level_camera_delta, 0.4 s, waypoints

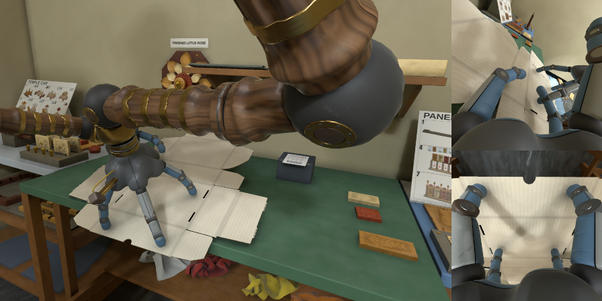R -173 329 624, 16 92 37, -41 -27 87, 195, tips 0 -110 179, 109 0 179, 0 110 179, -110 0 179. L -199 241 806, 91 14 -38, 3 -95 -30, 195, tips 0 138 164, 15 0 179, 0 -110 179, -47 0 179. Base. Camera 360, 1 27 96, 100 -4 0

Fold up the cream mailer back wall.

R504510508468500514499t500500500i500499501m500500500r500500500 L499500500500500500500t500500500i501500500r500500500 B500500500
